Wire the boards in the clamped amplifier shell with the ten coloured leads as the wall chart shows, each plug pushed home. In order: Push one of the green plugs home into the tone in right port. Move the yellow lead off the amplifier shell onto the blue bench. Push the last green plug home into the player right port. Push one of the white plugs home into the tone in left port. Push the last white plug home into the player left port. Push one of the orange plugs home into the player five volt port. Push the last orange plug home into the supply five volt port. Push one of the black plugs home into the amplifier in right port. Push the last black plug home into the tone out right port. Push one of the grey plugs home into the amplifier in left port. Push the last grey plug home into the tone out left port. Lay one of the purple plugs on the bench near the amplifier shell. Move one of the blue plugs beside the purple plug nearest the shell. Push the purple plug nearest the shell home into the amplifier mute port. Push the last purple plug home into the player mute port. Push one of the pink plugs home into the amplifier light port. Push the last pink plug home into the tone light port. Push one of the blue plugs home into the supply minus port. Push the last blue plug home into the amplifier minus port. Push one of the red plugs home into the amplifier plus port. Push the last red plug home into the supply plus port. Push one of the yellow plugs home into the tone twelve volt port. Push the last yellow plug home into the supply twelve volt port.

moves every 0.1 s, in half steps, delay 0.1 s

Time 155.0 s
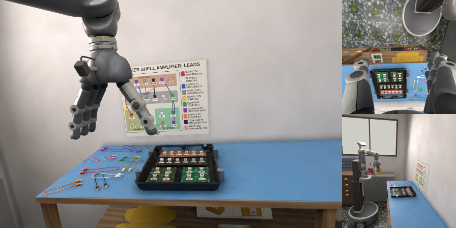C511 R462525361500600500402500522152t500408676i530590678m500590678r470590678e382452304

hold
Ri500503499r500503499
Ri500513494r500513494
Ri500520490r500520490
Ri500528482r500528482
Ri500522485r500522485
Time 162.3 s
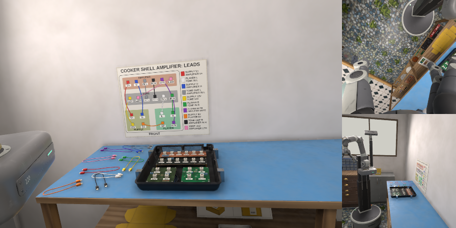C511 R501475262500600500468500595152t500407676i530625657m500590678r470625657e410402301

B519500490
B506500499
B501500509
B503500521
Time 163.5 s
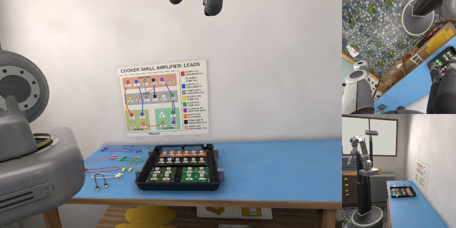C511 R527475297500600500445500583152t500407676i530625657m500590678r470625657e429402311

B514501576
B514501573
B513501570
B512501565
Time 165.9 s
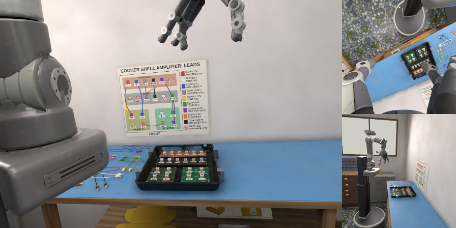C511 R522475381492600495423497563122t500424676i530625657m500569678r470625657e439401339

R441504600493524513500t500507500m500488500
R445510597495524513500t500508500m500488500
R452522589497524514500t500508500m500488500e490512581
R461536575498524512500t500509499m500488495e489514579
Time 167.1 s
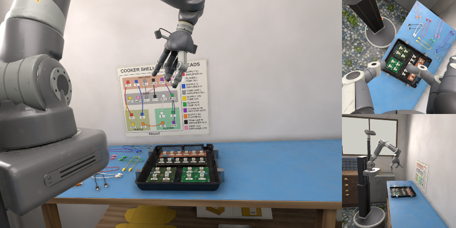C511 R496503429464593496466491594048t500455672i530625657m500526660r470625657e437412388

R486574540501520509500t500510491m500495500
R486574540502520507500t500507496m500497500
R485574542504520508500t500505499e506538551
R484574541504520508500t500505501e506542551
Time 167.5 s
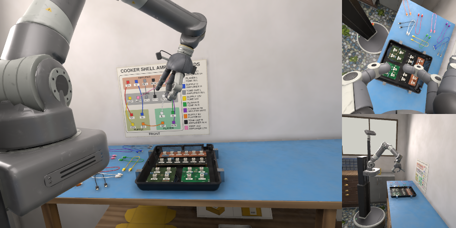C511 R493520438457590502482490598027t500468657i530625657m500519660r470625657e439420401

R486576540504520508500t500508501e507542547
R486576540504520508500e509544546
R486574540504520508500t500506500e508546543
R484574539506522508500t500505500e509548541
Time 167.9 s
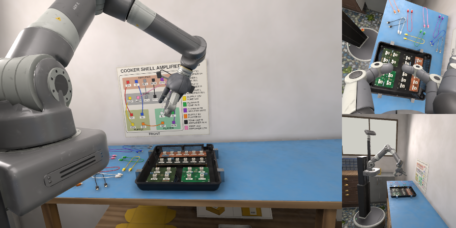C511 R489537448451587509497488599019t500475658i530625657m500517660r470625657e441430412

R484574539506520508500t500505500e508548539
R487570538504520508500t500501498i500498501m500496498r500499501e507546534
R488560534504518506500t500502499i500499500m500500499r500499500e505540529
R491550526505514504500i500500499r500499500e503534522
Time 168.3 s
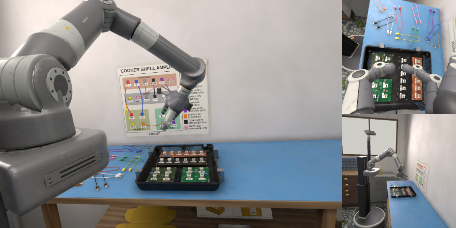C511 R485553457447583519514487598014t500480658i530624657m500517660r470625657e443441421

R494534517503510503500i500502499m500502501r500501499
R499522510502506501500
R501510504503504499500
hold
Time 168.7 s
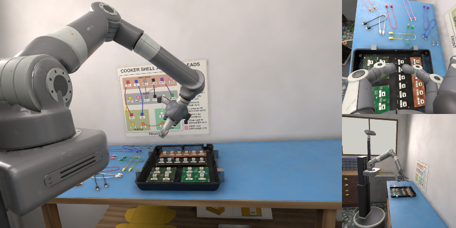C511 R483562462446581524522486597013t500480658i530626656m500517660r470625656e443447425

hold
hold
R500500500
hold
R497500501
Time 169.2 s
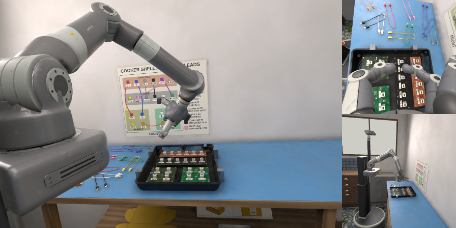C511 R483562462446581525523485596013t500480658i530624657m500517660r470625656e443447425

R489502507
R474506514499504502500
R453514526499508502500
R432520536501508503500e449510512
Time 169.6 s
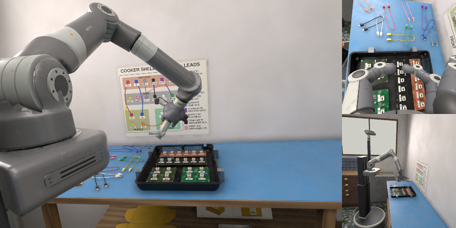C511 R480563463446580526524485596013t500480658i530624657m500517660r470625656e441447425

R413526548501512504500e433516515
R400534554501514504500e426520512
R395540557501514504500e424524511
R397542557501516504500e425528510
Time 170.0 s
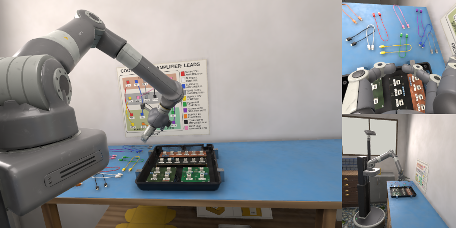C511 R459570475446579531534487593013t500480658i530624657m500517660r470625656e428451428

R400546554501516504500e427534508
R407552548502514505500e434540507
R420558542503514503500e444544508
R432562537503514503500e452546509
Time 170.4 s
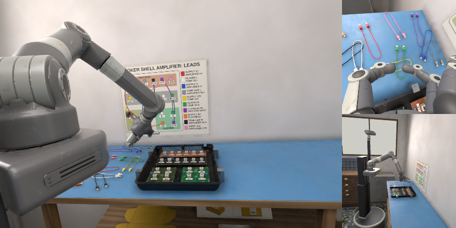C511 R437581487447576536544488589013t500481658i530624658m500517660r470625656e412458430

R450560529503512503500e467546510
R466556520501508503500e478544509
R476542513502506501500
R487530508502504501500
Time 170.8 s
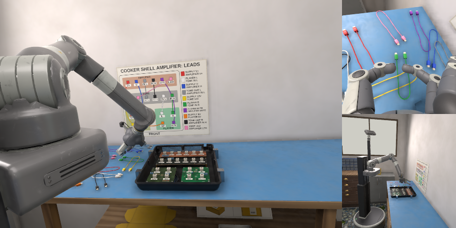C511 R427594493448575540551489586013t500481658i530624658m500517660r470625656e404469432

R495518502
R500508500
hold
hold
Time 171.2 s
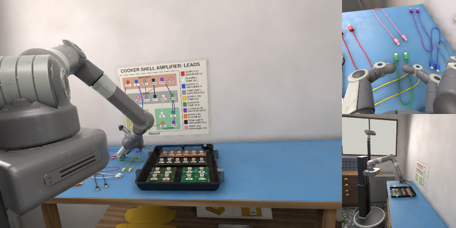C511 R426597494448575542552489585013t500481658i530624658m500517660r470625656e403472433

R493502502500504500500
R488504504500508500500
R481508506500510500500
R478512509500512500500
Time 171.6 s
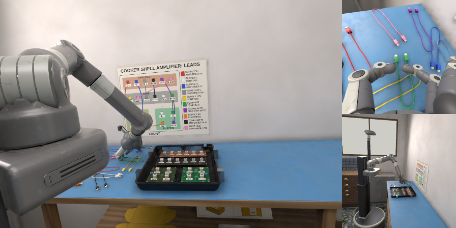C511 R424598494450575544555489583013t500481658i530624658m500517660r470625656e402472432

R480516510500510500500
R483520507501508498500
R490520505
R495518502
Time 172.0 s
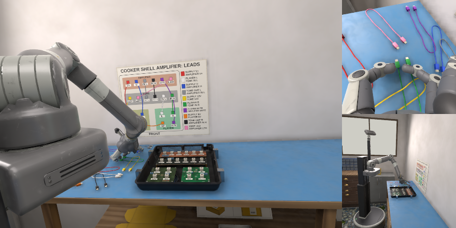C511 R420601496453575547560489579013t500481658i530624658m500517660r470625656e397474431

R497514503
R497510501
R498508499
hold
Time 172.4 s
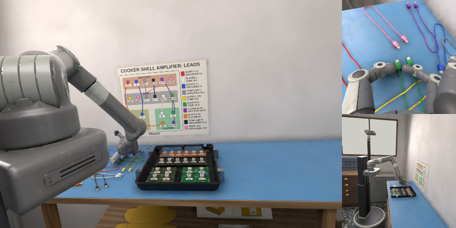C511 R419605497453575547561488579013t500481658i530624658m500517660r470625656e397477432

R500502500
hold
Rt500500501
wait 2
Rt500504501m500495500
hold
Rm500495500
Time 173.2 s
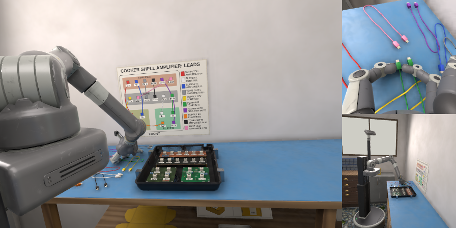C511 R419605496453575547561488579010t500482658i530624658m500515660r470625656e397477432

Rt500501500m500500499
Rt500501499i500499500m500496498r500498502
Rt500503498i500496503m500493496r500493506
Rt500504497i500492506m500490495
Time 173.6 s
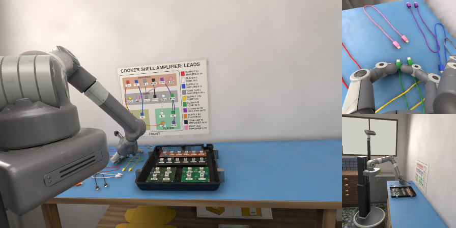C511 R419605497453575547561488579006t500484658i530622659m500513660r470625657e397477432

Ri500492506r500493506
Rt500506497i500495504r500492506
Ri500498502
R500500500r500492506
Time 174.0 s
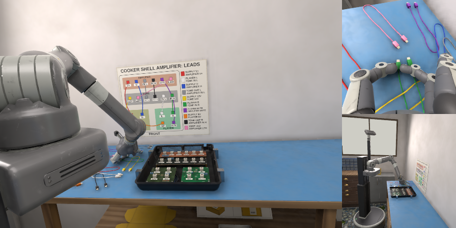C511 R419605497454575548561487578005t500484658i530609670m500512659r470620661e396477432

R498496499i500499501r500492506e498502499
R498488499e497494497
R498474499m500491496r500492506e499482496
R500468500r500492505e500476494
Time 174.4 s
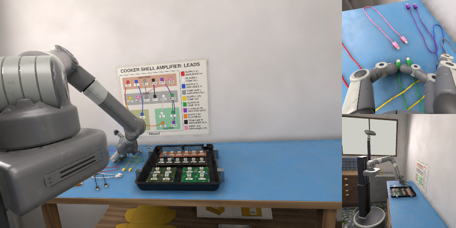C511 R419603497454575548561487578005t500484658i530609670m500512659r470614665e396477431

R500472500t500504498m500494498r500492505e500478494
R500482500t500503498m500497499r500492505e501486496
Ri500503498r500494503e500498500
Ri500504497
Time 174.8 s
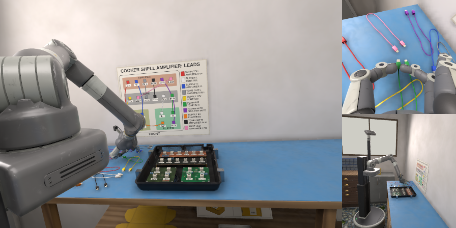C511 R419598497453575547561488579005t500484658i530607671m500512660r470604672e395472430

Ri500505497r500499500
hold
R501500498t500504498m500494497r500499500e514492503
Ri500500499m500493496r500497502e537474504
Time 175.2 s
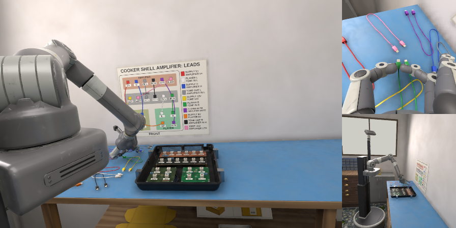C511 R419598497453575547561488579005t500484658i530610669m500512660r470602673e395472430

Rt500505497i500498502m500492496r500495502e551464505
Ri500495503r500495502e554464504
Rt500506497i500492505m500490495r500496502e554468504
Rt500505497i500494504m500492496e554472502
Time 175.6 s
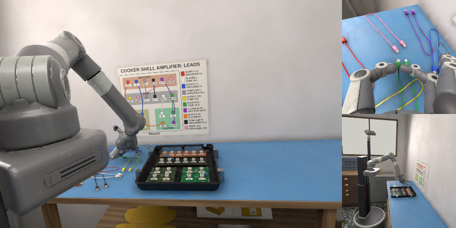C511 R419598497453575548561488578005t500484658i530608670m500512660r470596675e405465431

Ri500495503r500499501e555474500
Rt500506497m500491495e555476500
Ri500499500e556478498
Rm500492496e556482498
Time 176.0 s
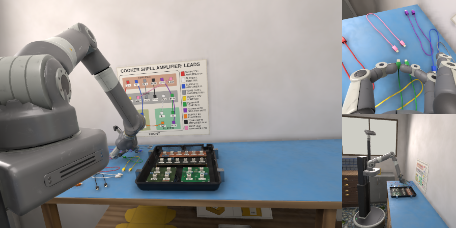C511 R419598497453575548561488578005t500484658i530602674m500512660r470595676e417459431

Rt500505497i500499500e556484496
Ri500497501e559486495
Ri500496502e555490494
R500498500i500496502e553492493
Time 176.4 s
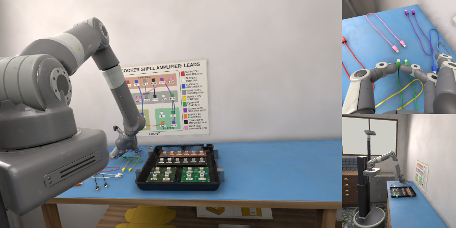C511 R419598497453575548561488578005t500484658i530599674m500512661r470595676e429456430

R500498500i500496502e553494493
R501486503499496497500e533486490
R502470507498492493500
R502448513498488487500
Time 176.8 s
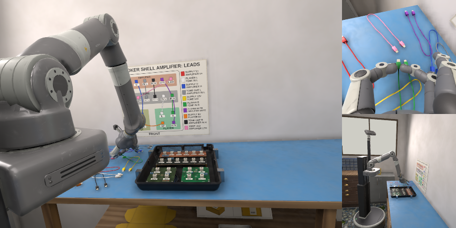C511 R419596497454576546559487580005t500484658i530596676m500512661r470595676e439453429

R502426518497484480500i500499500e454440467
R503398520500480470500t500506497m500491495e434424453
R503378522504474463500t500507496m500489494e428416439
R503368520508474460500t500508495m500487492
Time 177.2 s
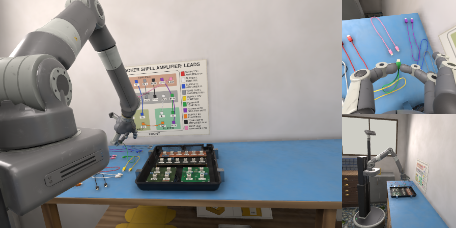C511 R420577501462583541545478587005t500484658i530594676m500512661r470595676e431440421

R505366515511478457500t500509494m500485491
R506372506513482458500t500510494m500484491
R508378503513484458500t500511494m500483490
R513388498513484458500
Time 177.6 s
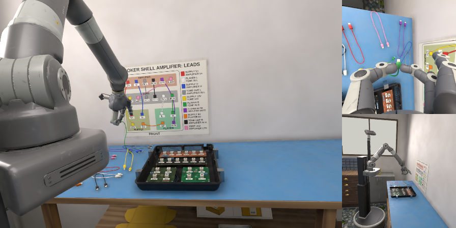C511 R422548504482588544520459589004t500484658i530594676m500512660r470595676e418423404

R522400493510486459500t500511493e440468428
R529410489508488460500e447476435
R541418485508490458500e461478437
R560430481511490455500
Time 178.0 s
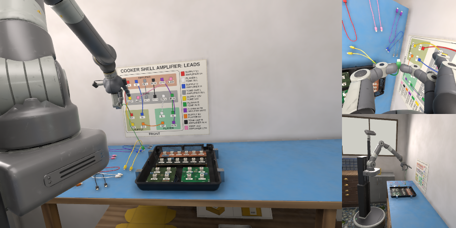C511 R427526502504586551497449586004t500484658i530594676m500512660r470595676e407414387

R579450475517488457500
R591470470520486460500
R598486469523488464500
R600498467526488467500
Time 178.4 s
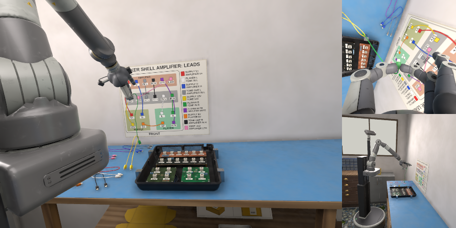C511 R446516497522574564472442577004t500484658i530594676m500512660r470595676e406409376

R600502467526488469500
R596504468525488471500
R593504469524488473500e536502523
R588502472521484476500e531508532
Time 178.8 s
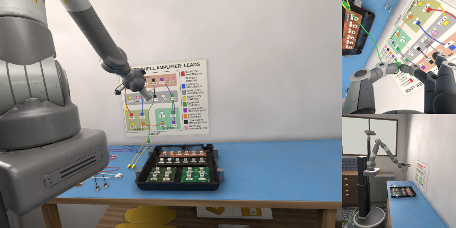C511 R468516490530553579451437561004t500484658i530594676m500512660r470595676e417406374

R586502473513482481500
R588502472508480484500e536512536
R592502473505480485500e532518547
R599502471505482487500e543524551
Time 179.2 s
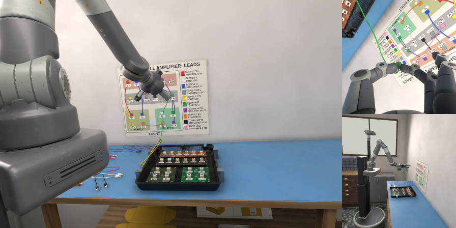C511 R487516484525541588434441547004t500484658i530594676m500512660r470595676e425408381

R613502468507482487500
R621500464503482491500
R625498463493480495500e576530537
R625498463483478500500e578532532
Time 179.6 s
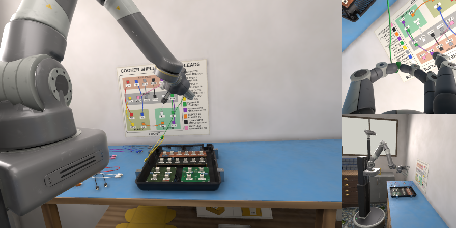C511 R512516477516538591424446535004t500484658i530594676m500512660r470595676e438414392

R634498462478478501500e587538530
R645498460475476498500e596550527
R644498457475474493500e602558523
R635498459479476488500e603560515
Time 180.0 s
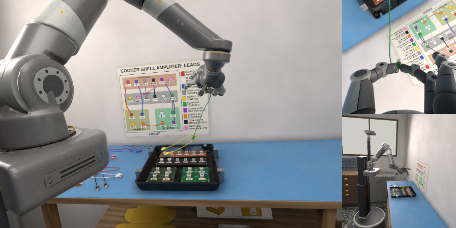C511 R542516468499553585417452529004t500484658i530594676m500512660r470595676e458423399

R625498465483478488500e601562504
R615502468483478488500e597566496
R610508471483480488500e593570490
R597516477485482488500
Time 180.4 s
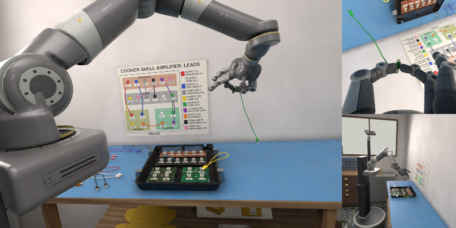C511 R569517460489566575409464519004t500484658i530594676m500512660r470595676e481438400

R586524479485482488500
R574540482485482488500
R565556485483484488500
R555576489486486486500
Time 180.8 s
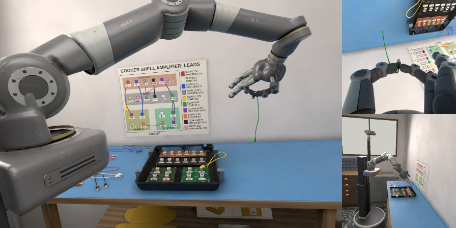C511 R587525455484576564404473509004t500484658i530594676m500512660r470595676e500455395

R543592492489490483500
R525602494493494485500
R508602501497496490500
R492602506497496497500
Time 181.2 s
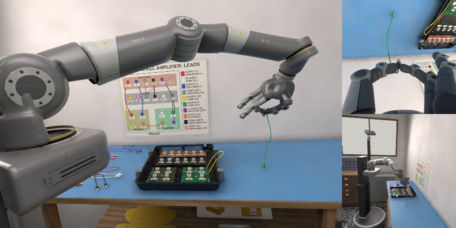C511 R595546452487582556402482503004t500484658i530594676m500512660r470595676e508472394

R478602509497496503500
R466600511t500509494m500487493r500499500
R459598513t500506496i500499500m500492496r500498501
R453588513r500499500
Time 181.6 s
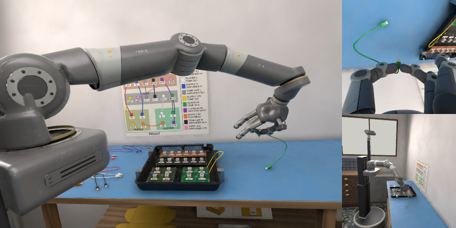C511 R590569454485583554402481501004t500484658i530594676m500512661r470594676e508482398

R451578513t500507495m500490494e470516543
R446558515t500508495i500501500m500489494e465506545
R439540517t500506496m500493496e461494546
R429520520m500492496
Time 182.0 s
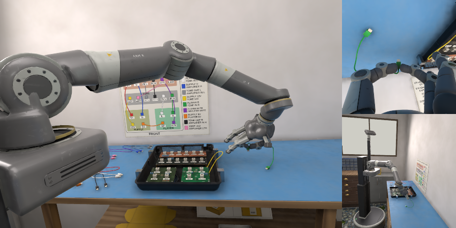C511 R579585458485582555402481501004t500485658i530594676m500512661r470593677e502485407

R422508522m500493496r500501500
R419498525m500492496
R415496523497498501500
R414494523
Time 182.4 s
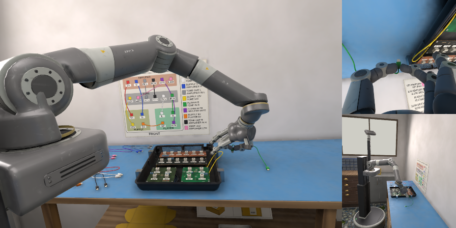C511 R561586462486583555402482501004t500485658i530595676m500512661r470595676e489478417

R415494525m500491495
R415496525m500492496e436474531
R415498523
R425504520
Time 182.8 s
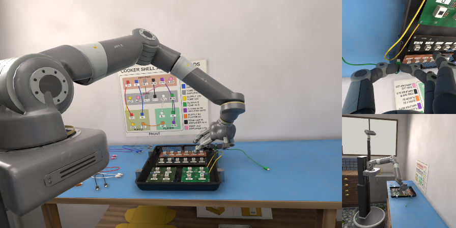C511 R542585468485583554402482501004t500485658i530595676m500512661r470595676e475470425

R436510518
R453518513
R470522508
R483520505
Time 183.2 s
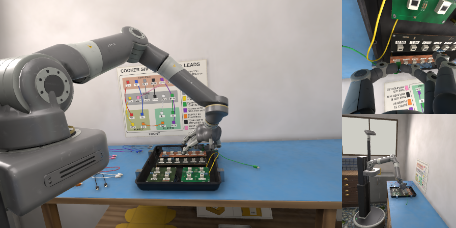C511 R529588471485583554402482501004t500485658i530595676m500512661r470595676e465467428

R493518502
R498512499
R500506500
hold
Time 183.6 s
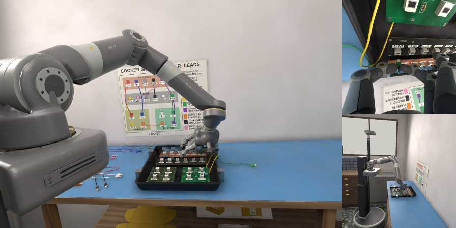C511 R528592471485583554402481501004t500485658i530595676m500512661r470595676e464469429

hold
hold
hold
R502508501501500503500
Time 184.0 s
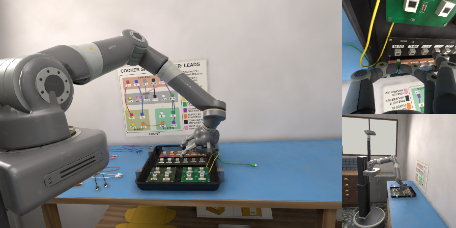C511 R528592472485583554402481501004t500485658i530595676m500512661r470595676e464469429

R504516499501498504500
R504518499
R501514498
R499504496492502497500
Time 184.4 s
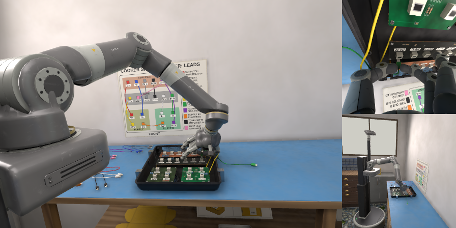C511 R528595472482582554402479500004t500485658i530595676m500512661r470595676e467472429

R501496492485504495500e463500515
R498492493481504493500t500506497m500490494
R498496493481504493500
R498496493481504493500m500491495
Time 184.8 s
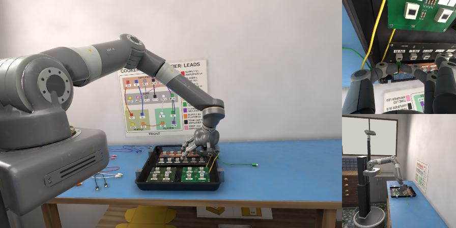C511 R528594470487588545402483504004t500485658i530595676m500512661r470595676e461472431

R499496491480504495500t500505497
R498496493479504493500
R496498494481502493500
R497498497489502496500t500506497m500490494
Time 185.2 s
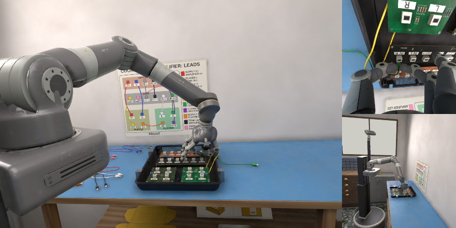C511 R528594468492595532401489509004t500485658i530595676m500512661r470595676e453473434

Rt500505497m500491495
hold
hold
hold
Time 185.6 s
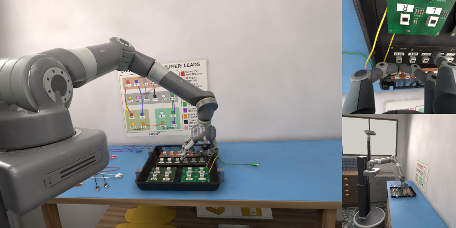C511 R528594468494596529401490510004t500485658i530595676m500512661r470595676e451473435

hold
hold
hold
hold
